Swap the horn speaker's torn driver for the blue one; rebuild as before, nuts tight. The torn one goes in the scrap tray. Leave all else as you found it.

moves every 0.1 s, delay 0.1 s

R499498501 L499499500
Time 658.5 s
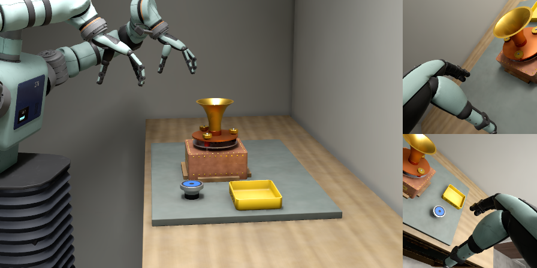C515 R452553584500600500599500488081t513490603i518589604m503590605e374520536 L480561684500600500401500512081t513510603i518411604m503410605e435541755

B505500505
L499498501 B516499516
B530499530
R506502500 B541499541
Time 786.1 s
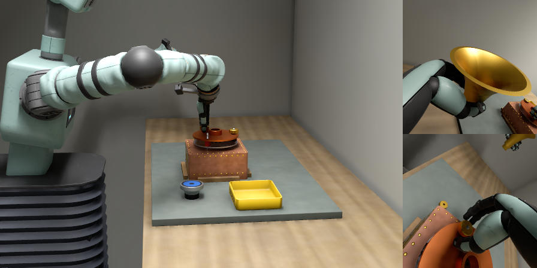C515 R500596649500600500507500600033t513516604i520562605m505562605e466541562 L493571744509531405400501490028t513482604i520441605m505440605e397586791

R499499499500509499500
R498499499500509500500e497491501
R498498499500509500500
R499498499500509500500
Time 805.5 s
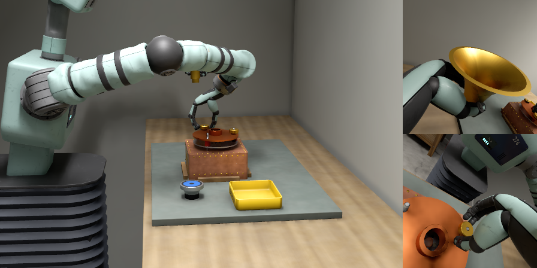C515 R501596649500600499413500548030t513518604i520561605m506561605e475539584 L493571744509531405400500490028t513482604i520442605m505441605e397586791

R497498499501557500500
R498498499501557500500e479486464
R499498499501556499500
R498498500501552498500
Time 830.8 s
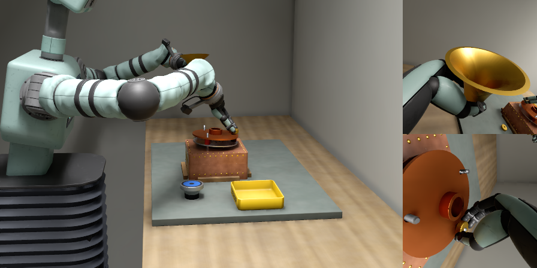C515 R520596640561579492498511599017t515524604i521554605m507554605e465559555 L493571744509531405400500490028t513481604i520442605m505440605e397586791

R499502496499489500500
R499502496499489501500
R498503496499488501500
R498503496499488500500
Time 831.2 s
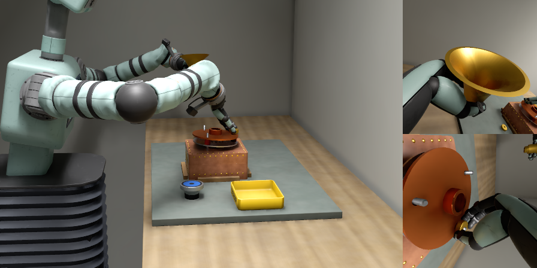C515 R521595640561579502482511598017t518525604i522555605m506553605e464560554 L493572744509531405400500490028t513481604i520442605m505440605e397586791

R498503496499488500500t499541476
R498503496499488501500
R498503497499488501500
R498503496499488501500
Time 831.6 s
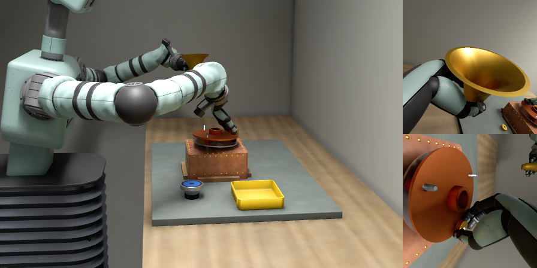C515 R521595640560579512466512593016t519525603i521555605m506553605e464561553 L493572744509531405400500490028t513481604i520442605m505440605e397586791

R498503496500488501500t497540476
R498503496500488500500
R499503496499488500500
R499503497499488500500
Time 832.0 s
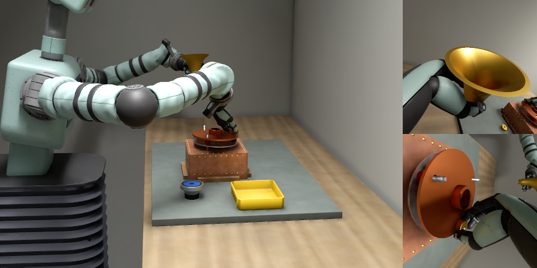C515 R521595640557579522451511586017t517525604i521555605m506553605e464562554 L493571744509531405400500490028t513481604i520442605m505440605e397586791

R499503497499488500500
R500503497499489500500
R501504497499489500500t507539475
R502503496499489500500
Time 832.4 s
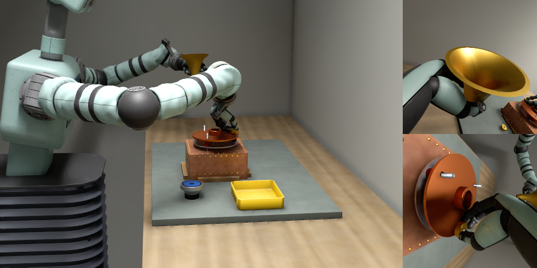C515 R520595640553579532437511577011t510528603i522551604m506552605e466564556 L492571744509531405400501490028t513481604i520442605m505440605e397586791

R502503496499489500500t508538476i495482491
R502503497499489500500
R502503497499490500500
R502503497500493499500
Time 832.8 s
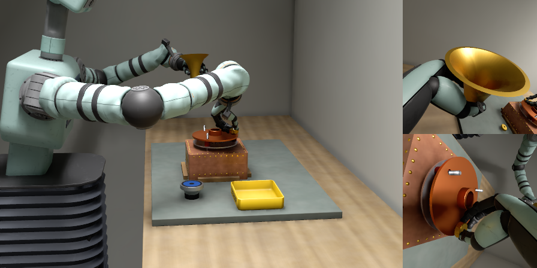C515 R520595640546580539425511565011t511528603i521551604m507552605e468563559 L493571744509531405400501490028t513481604i520442605m505440605e397586791

R502503497500497499500
hold
hold
Rt507535480i496484493m497482490
